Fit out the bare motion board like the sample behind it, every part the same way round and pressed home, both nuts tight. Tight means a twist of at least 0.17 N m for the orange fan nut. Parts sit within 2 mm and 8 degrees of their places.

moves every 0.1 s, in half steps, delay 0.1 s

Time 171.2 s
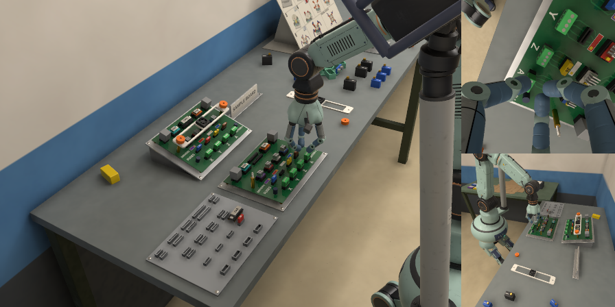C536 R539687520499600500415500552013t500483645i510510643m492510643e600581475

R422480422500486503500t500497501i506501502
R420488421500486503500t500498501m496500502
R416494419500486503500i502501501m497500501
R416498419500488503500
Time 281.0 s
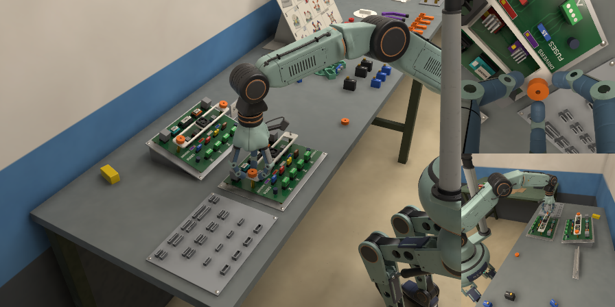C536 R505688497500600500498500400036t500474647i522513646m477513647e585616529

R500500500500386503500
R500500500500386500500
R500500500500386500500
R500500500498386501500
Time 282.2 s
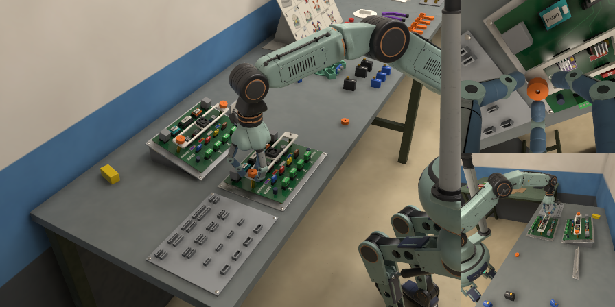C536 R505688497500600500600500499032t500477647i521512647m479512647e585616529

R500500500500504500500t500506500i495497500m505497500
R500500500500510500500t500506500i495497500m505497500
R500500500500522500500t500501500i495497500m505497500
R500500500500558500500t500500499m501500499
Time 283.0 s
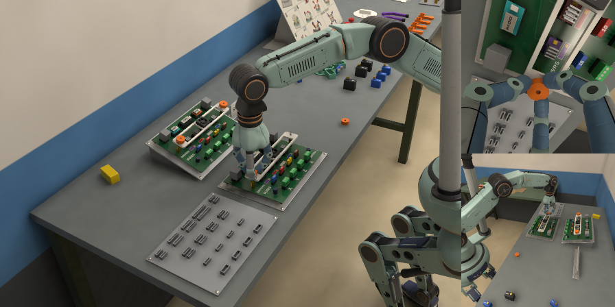C536 R505688497500600499573499431018t500483646i517504646m489513646e585616529

R503498500502614499500t500522488i469495482m517475484
R500498497502616499500t500524487i467497481m518470481
R499496496499614498500t500526484i466499480m518465477
R495496497500616500500t501526484i469505483m516462477
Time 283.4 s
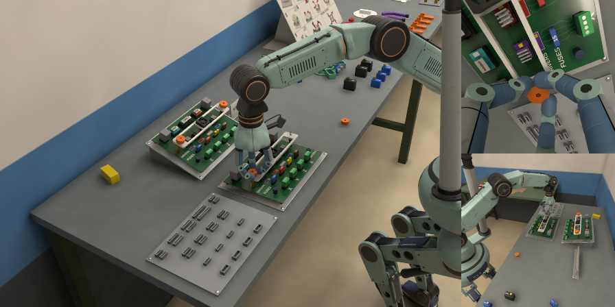C536 R505689497500600500495500400016t500485646i513494643m497519644e585616529

R495494497500614500500t500525485i473498482m518472481
R492492499498614501500i477500485m514473483
R493490498498614501500
R492492496500616500500t500525485i476501485m502479493
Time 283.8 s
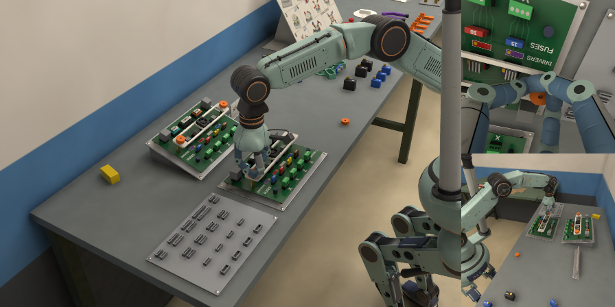C536 R506689497501600500421501438013t500487645i508490640m514511633e585615529

R491492495498614501500
R489490493497616503500m496483497
R485490489495618504500t500524486m491484499
R479488484492622506500t500525487i471505486m490484500
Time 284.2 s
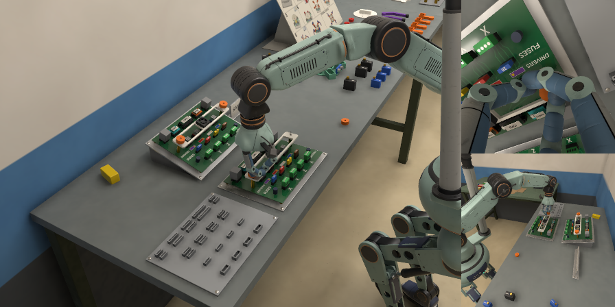C536 R508690499503600505401503516022t500491643i510483637m527506627e585616528

R473486483491624510500t500524488i470507487m489485502
R490506498499486498500t500522488i468507486m490485502
R498518501t500520489i467505484m499483496
Rt500509496i477510494m493491505
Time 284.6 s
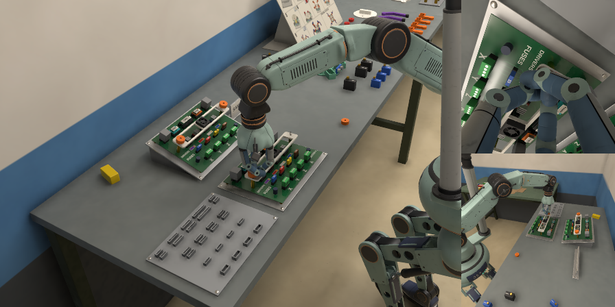C536 R509689499505600506414501551011t500502642i509482639m519503631e585616528

R495514497498500501500t500518488i466503480m502484495
Rt500519487i465502478m503484494
Ri467499478m505487493
Rt500511491i474502485m499491499
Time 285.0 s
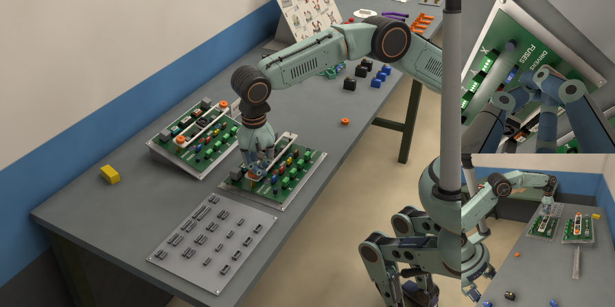C536 R509689499505600506409502541013t500504643i508482640m519503632e585616528

Rt500491500i493516499m481502509
Rt500475504i511526506m465512514
Rt500470505i515529506m462514515
Rt500471505m463515516
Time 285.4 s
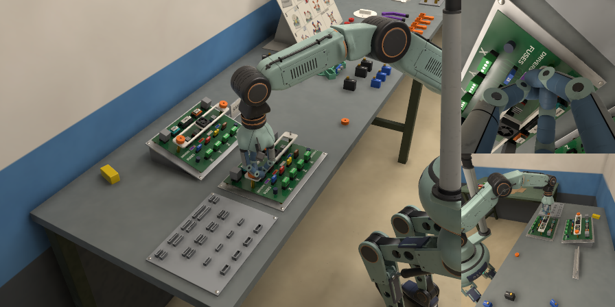C536 R508689498505600505409502541009t500492644i514490642m511504631e585616528

Rt500488501i509519504m462516516
Rt500498499i507517503m459517516
Rt500502499i505517503m456518516
Rt500501500i501513502m454518515
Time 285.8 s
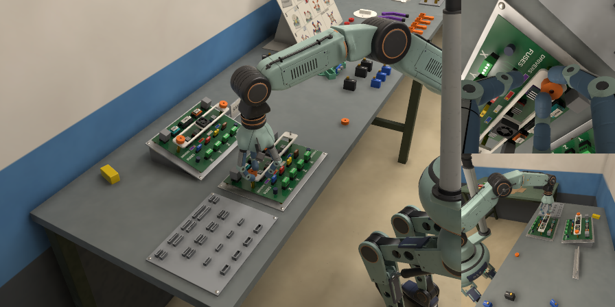C536 R508688497504600505408502540026t500474646i527508646m497508635e585616527

Ri498510500m452517513
Ri496506499m450517512
Ri494502499m490502502
Ri494499499m502503501
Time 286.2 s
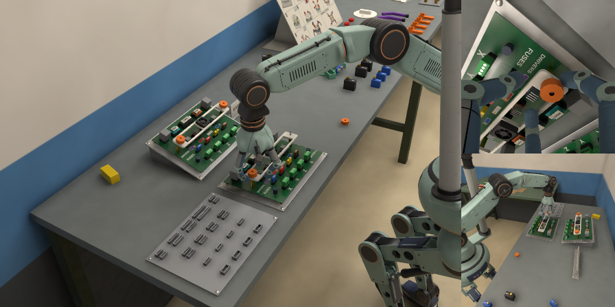C536 R508690498505600506409502541054t500474647i527521647m457513649e585616528

Ri493498500m509502501
Ri492497499m512502500
Ri492496499m512502500
Ri492495498m512502499
